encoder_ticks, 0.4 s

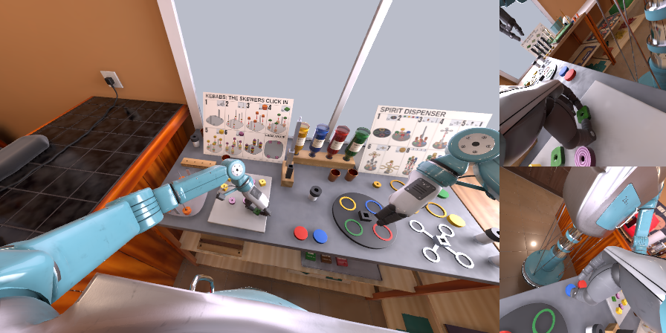R joints 42 59 -35 100 106 -105 -90, 347 -313 202, 0 0 -100, -59 81 0, 10, tips 15 29 124, 16 65 125, 6 44 74. L joints 46 16 -63 70 80 -67 -71, 412 26 8, 0 0 -100, 29 96 0, 12, tips 17 -28 106, 18 -65 107, 6 -44 70. Torso joints 427. Base. Head 9 49. Camera 111 12 621, 65 10 -75, 15 -99 0
2528,2717,1649,3190,3251,854,1026,10,15,29,124,16,65,125,6,44,74,2566,2235,1336,2843,2953,1280,1240,12,17,-28,106,18,-65,107,6,-44,70,427,0,0,2048,2145,2602

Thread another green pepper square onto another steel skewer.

2529,2717,1649,3190,3251,854,1027,10,14,29,125,15,65,126,6,44,74,2580,2282,1354,2940,2950,1252,1325,0,17,-33,104,19,-56,105,6,-44,65,427,0,0,2048,2146,2602
